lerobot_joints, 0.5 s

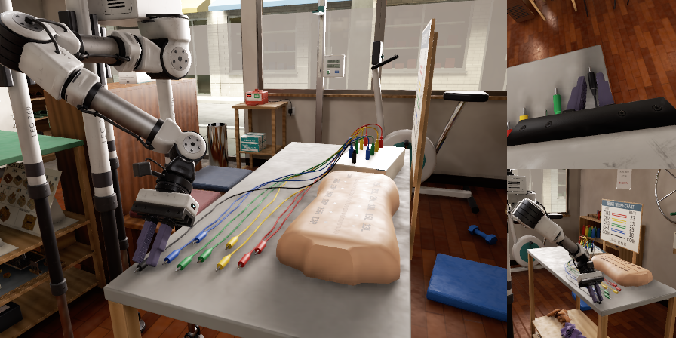R joints 105 99 -128 130 -149 83 133, 449 -409 796, 0 -72 -69, -100 -1 0, 19. Torso joints 647. Base. Camera 847 -860 1130, -37 88 -30, 92 38 -3
{"j1.pos": 104.9, "j2.pos": 99.2, "j3.pos": -127.7, "j4.pos": 129.9, "j5.pos": -148.8, "j6.pos": 83.2, "j7.pos": 132.6, "grip.pos": 17, "t1.pos": 647.3, "forward.pos": 0.0, "left.pos": 0.0, "turn_left.pos": 0.0}

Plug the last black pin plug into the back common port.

{"j1.pos": 104.9, "j2.pos": 99.1, "j3.pos": -127.8, "j4.pos": 130.1, "j5.pos": -148.9, "j6.pos": 83.3, "j7.pos": 132.7, "grip.pos": 0, "t1.pos": 647.3, "forward.pos": -0.2, "left.pos": -0.1, "turn_left.pos": 0.0}
